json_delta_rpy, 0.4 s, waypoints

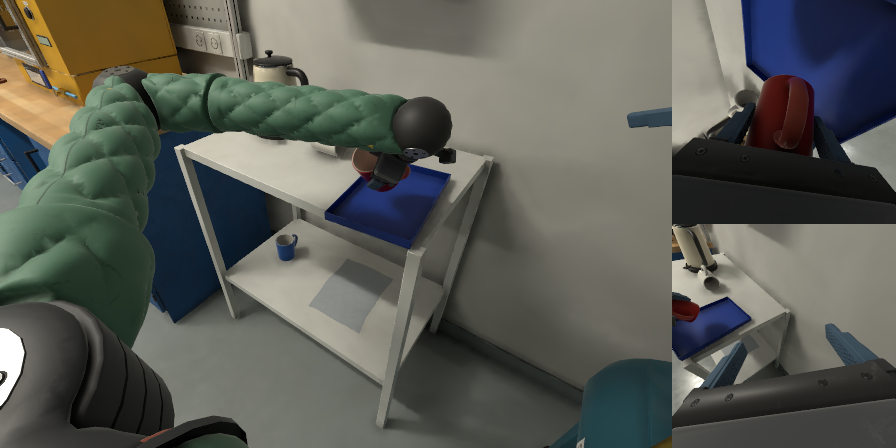R 795 -61 293, 62 64 -46, 78 -54 31, 110. L 682 336 109, 47 54 -70, -79 -9 -60, 77. Camera 132 52 450, 63 46 -63, 59 -81 0

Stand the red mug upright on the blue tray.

{"right": {"position": {"x": 0.0, "y": -0.2, "z": 1.5}, "rotation": {"roll": 0.1, "pitch": -0.1, "yaw": 0.0}}, "left": {"position": {"x": -8.3, "y": 0.2, "z": -5.7}, "rotation": {"roll": 7.2, "pitch": 13.8, "yaw": -7.2}, "grip": 0.60}}
